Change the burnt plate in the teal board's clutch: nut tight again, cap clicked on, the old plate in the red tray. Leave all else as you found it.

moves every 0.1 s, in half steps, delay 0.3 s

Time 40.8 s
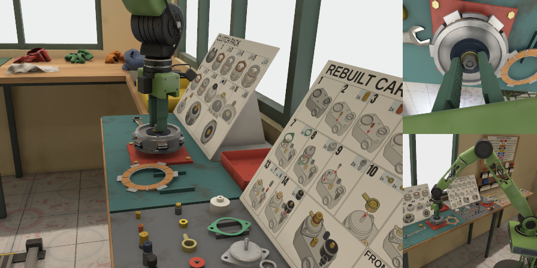C519 R474569457500600500557500418025e437418391

R500500500500582500500
R500500500500582500500
R500500500500582500500
R500500500500582500500
R500500500500582500500
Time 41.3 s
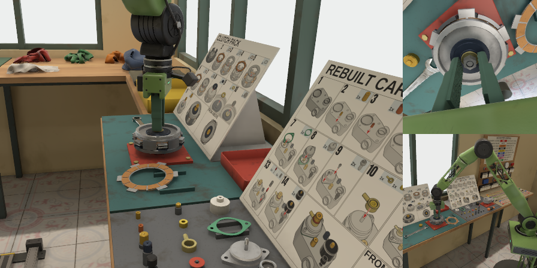C519 R474569457500600500486500401025e437418391

R500500500500582500500
R500500500500582500500
R500500500500582500500
R500500500500582500500
R500500500500582502500
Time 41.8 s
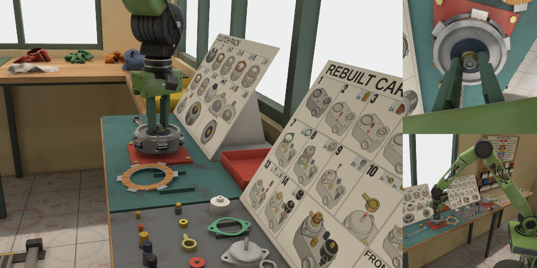C519 R474569457500600500421500438025e437418391

R500500500500582502500
R500500500500582500500
R500500500500582500500
R500500500500582500500
R500500500500582500500
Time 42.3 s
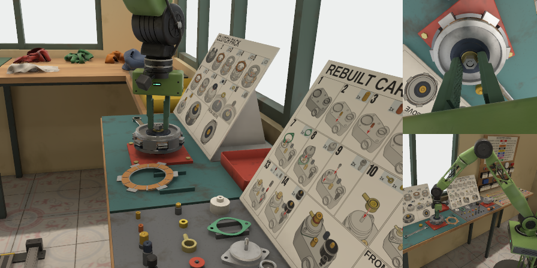C519 R474569457499600500401499510025e437418391

R500500500500582500500
R500500500500582500500
R500500500500582500500
R500500500500582500500
R500500500500582500500
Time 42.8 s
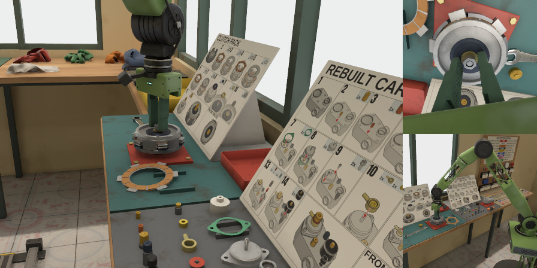C519 R474569457500600500435500576025e437418390

R500500500500582500500
R500500500500582500500
R500500500500582500500
R500500500500582500500
R500500500500582500500
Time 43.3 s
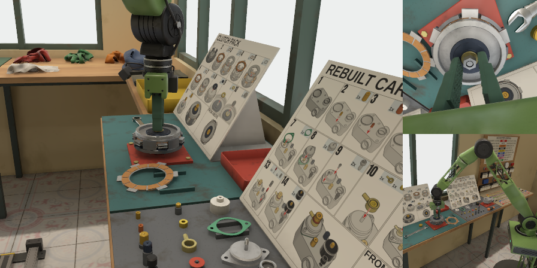C519 R474569457500600500506500600025e437418391

R500500500500582500500
R500500500500582500500
R500500500500582500500
R500500500500570500500
R500500500500556500500
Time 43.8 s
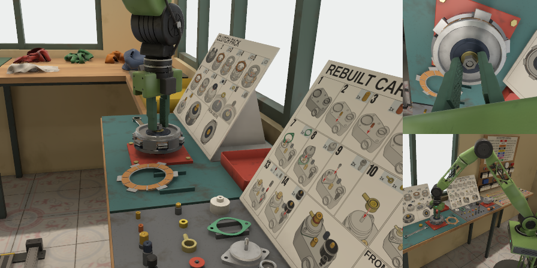C519 R474569457500600500574500568025e437418391

R500500500500534500500
hold
R500500500500502500500
R500500500500500500475
hold
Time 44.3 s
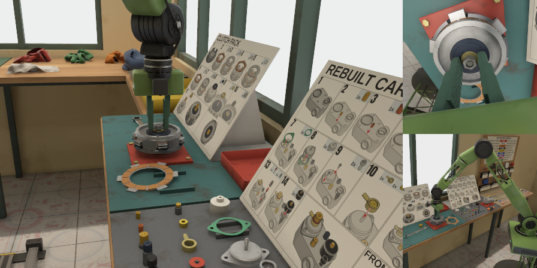C519 R474569457500600500597500524025e437418391

hold
hold
hold
hold
hold
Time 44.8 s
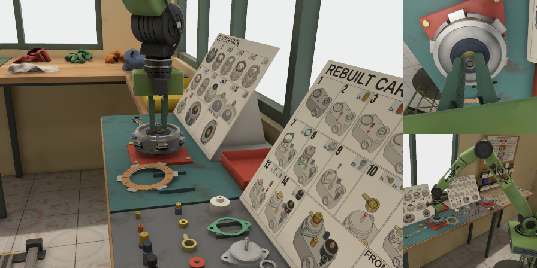C519 R474569457500600500597500524016e437418391

R500500500500486500500
R500500500500468500500
R500500500500448500500
R500500500500430500500
R500500500500420500500
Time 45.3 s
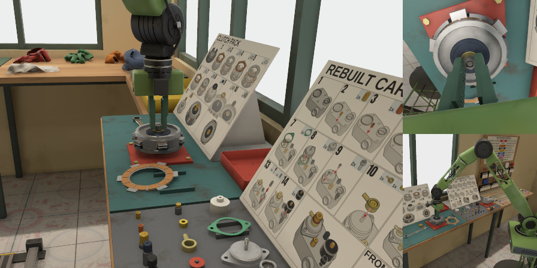C519 R474569457500600500595500531015e437418391

R500500500500418500500
R500500500500418500500
R500500500500418500500
R500500500500418500500
R500500500500418500500
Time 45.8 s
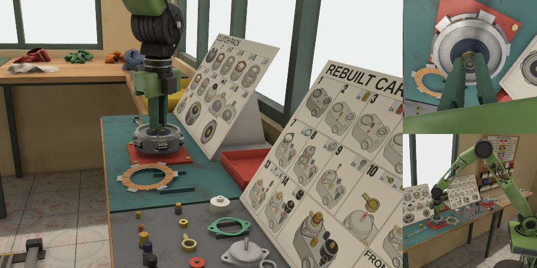C519 R474569457500600500555500583015e437418391

R500500500500418500500
R500500500500418500500
R500500500500418500500
R500500500500418500500
R500500500500418500500
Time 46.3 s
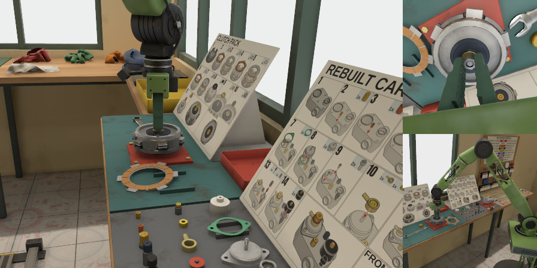C519 R474569457500600500482500598015e437418391

R500500500500418500500
R500500500500418500500
R500500500500418500500
R500500500500418500500
R500500500500418500500
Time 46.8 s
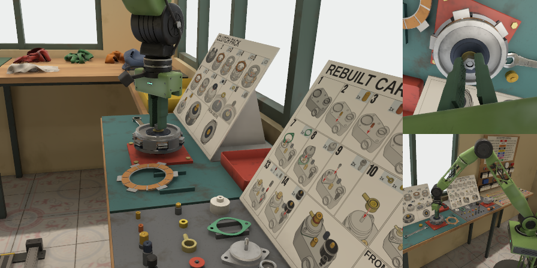C519 R474569457500600500419500558015e437418390

R500500500500418500500
R500500500500418500500
R500500500500418500500
R500500500500418500500
R500500500500418500500
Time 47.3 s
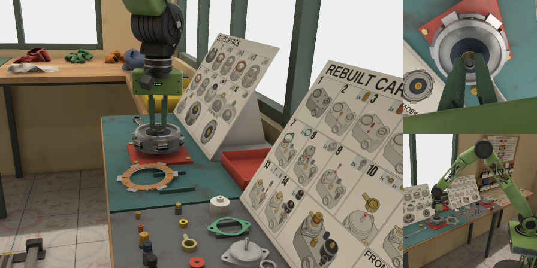C519 R474569457500600500401500486015e437418390

R500500500500418500500
R500500500500418500500
R500500500500418500500
R500500500500418500500
R500500500500418500500
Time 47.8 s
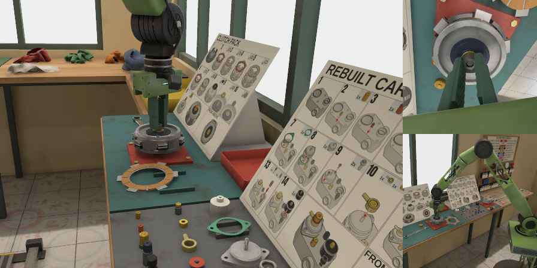C519 R474568457500600500432500426015e437418390

R500500500500418500500
R500500500500418500500
R500500500500418500500
R500500500500418500500
R500500500500428500500
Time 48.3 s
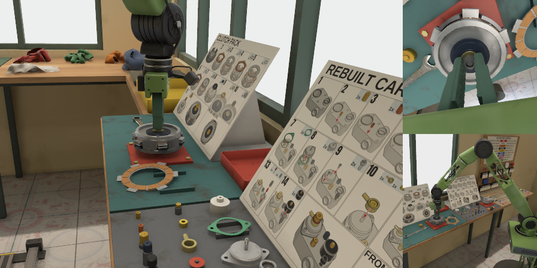C519 R474568457500600500510500400015e437418390

R500500500500444500500
R500500500500466500500
hold
hold
R500500500500500500510
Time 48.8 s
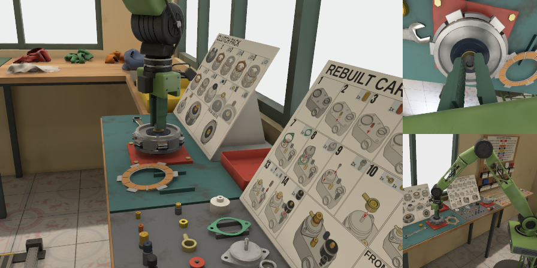C519 R474568457500600500567500426015e437418390

R500500500500500500509
hold
hold
hold
R500500500500512500500
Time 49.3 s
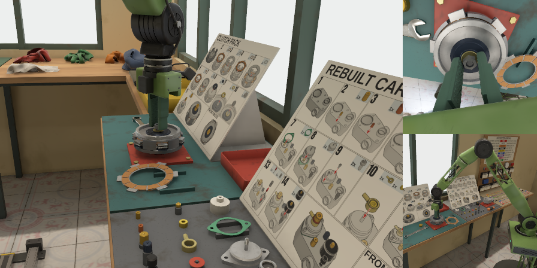C519 R474568457500600500569500428025e437418390

R500500500500532500500
R500500500500554500500
R500500500500570500500
R500500500500580500500
R500500500500582500500
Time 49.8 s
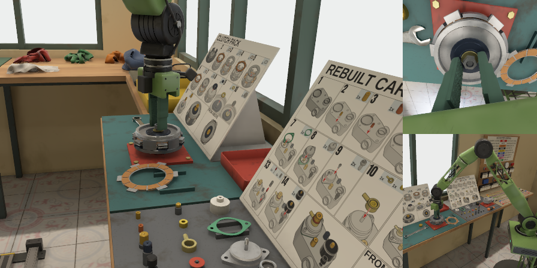C519 R474568457500600500556500417025e437418390

R500500500500582500500
R500500500500582500500
R500500500498582500500
R500500500498582500500
R500500500500582500500
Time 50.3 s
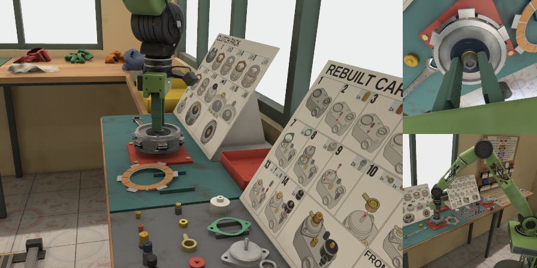C519 R474568457500600500494500400025e437418390

R500500500500582500500
R500500500500582500500
R500500500500582500500
R500498500500582500500
R500500500500582500500
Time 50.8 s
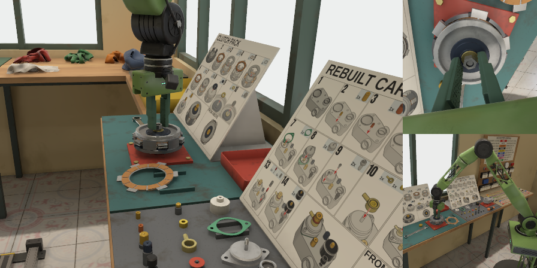C519 R474568457500600500421500438025e437418390

R500502500500582500500
R500500500500582500500
R500500500500582500500
R500500500500582500500
R500500500500582500500
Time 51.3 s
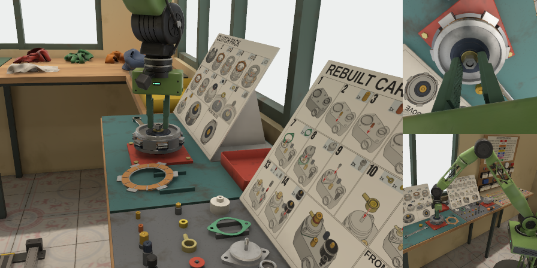C519 R474568457500600500401500510025e437418390

R500500500500582500500
R500500500500582500500
R500500500500582500500
R500500500500582500500
R500500500500582500500
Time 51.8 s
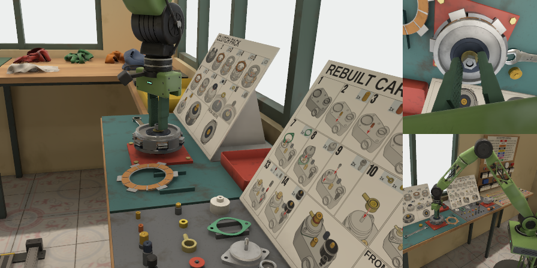C519 R474568457500600500435500576025e437418390

R500500500500582500500
R500500500500582500500
R500500500500582500500
R500500500500582500500
R500500500500582500500
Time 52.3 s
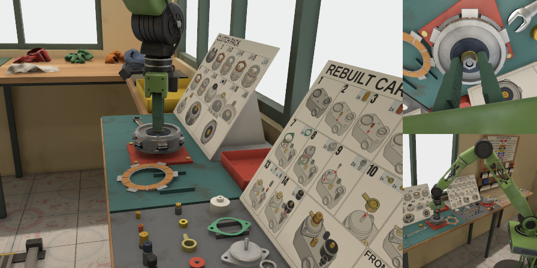C519 R474568457500600500506500600025e437418390

R500500500500582500500
R500500500500582500500
R500500500500580500500
R500500500500570500500
R500500500500556500500
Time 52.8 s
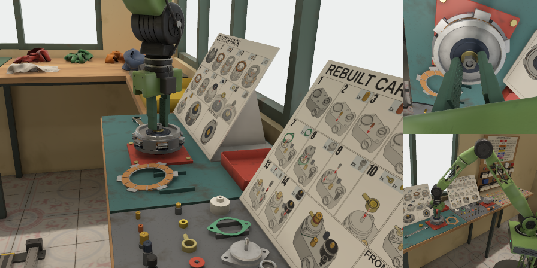C519 R474568457500600500574500568025e437418390

R500500500500534500500
R500500500500514500500
hold
R500500500500500500475
hold
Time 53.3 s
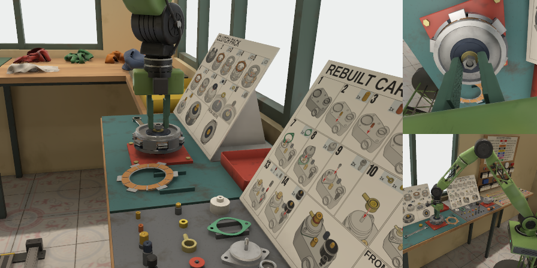C519 R474568457500600500597500525025e437418390

hold
hold
hold
hold
hold
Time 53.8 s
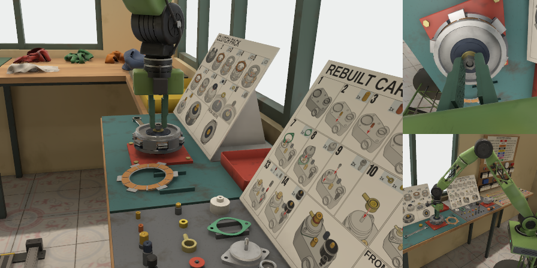C519 R474568457500600500597500523016e437418390

R500500500500486500500
R500500500500468500500
R500500500500446500500
R500500500500428500500
R500500500500420500500
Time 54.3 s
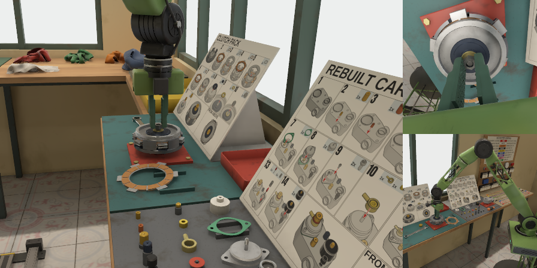C519 R474568457500600500595500530015e437418390

R500500500500420500500
R502500500500418500500
R502500500500418500500
R500500500500418500500
R500500500500418500500
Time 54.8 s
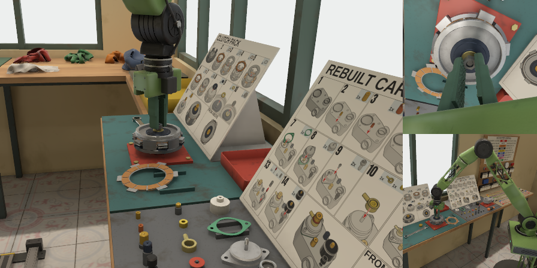C519 R474568457500600500555500583015e437418390

R500500500500418500500
R502500500500418500500
R502500500500418500500
R500500500500418500500
R500500500500418500500
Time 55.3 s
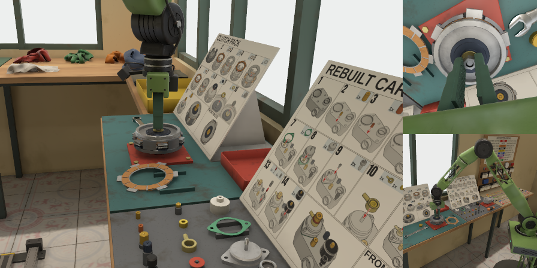C519 R474568457500600500482500598015e437418390

R500500500500418500500
R502500500500418500500
R500500500500418500500
R500500500500418500500
R500500500500418500500
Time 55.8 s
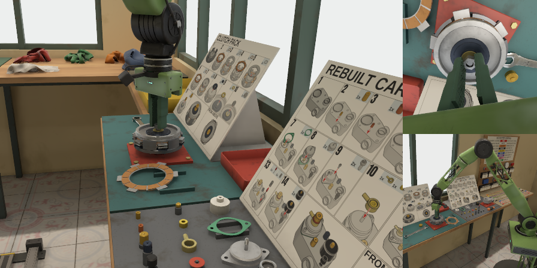C519 R474568457500600500419500558015e437418390

R500500500500418500500
R500500500500418500500
R500500500500418500500
R500500500500418500500
R500500500500418500500
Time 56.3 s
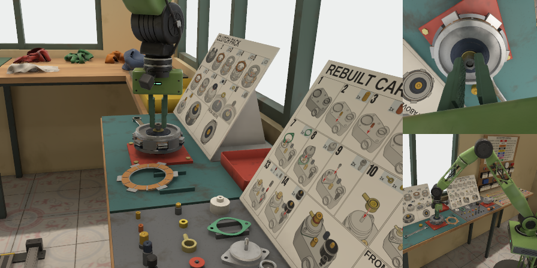C519 R474568457500600500401500486015e437418390

R500500500500418500500
R500500500500418500500
R500500500500418500500
R500500500500418500500
R500500500500418500500
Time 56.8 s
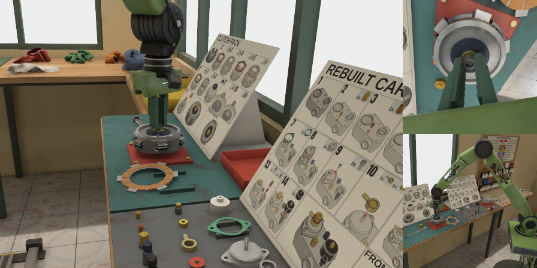C519 R474568457500600500438500421015e436418390

R500500500500418500500
R500500500500418500500
R500500500500418500500
R500500500500418500500
R500500500500428500500
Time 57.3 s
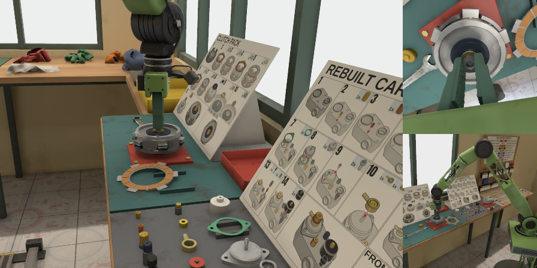C519 R474568457500600500510500401015e436418390

R500500500500444500500
R500500500500466500500
hold
hold
R500500500500500500510
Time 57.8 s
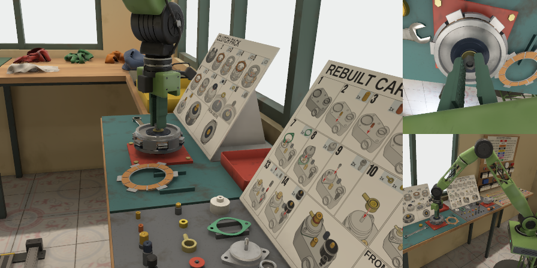C519 R474568457500600500567500426015e436418390

R500500500500500500509
hold
hold
hold
R500500500500512500500
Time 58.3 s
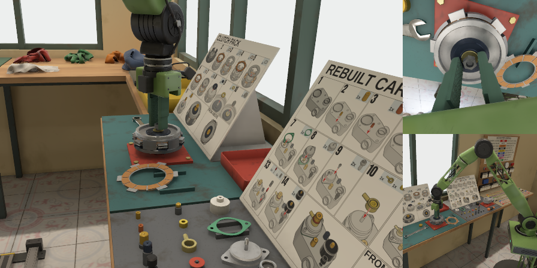C519 R474568457500600500569500428025e436418390

R500500500500530500500
R500500500500550500500
R500500500500566500500
R500500500500574500500
R500500500500574500500
R500500500500574500500
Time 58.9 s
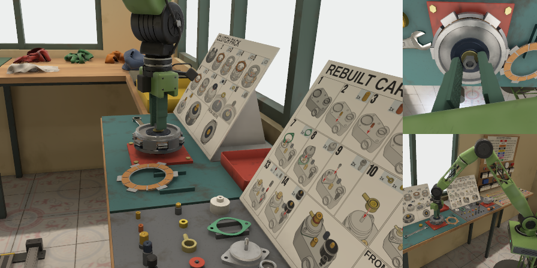C519 R474568457500600500547500412025e436418390

R500500500500576500500
R500500500500576500500
R500500500500576500500
R500500500500576500500
R500500500500576500500
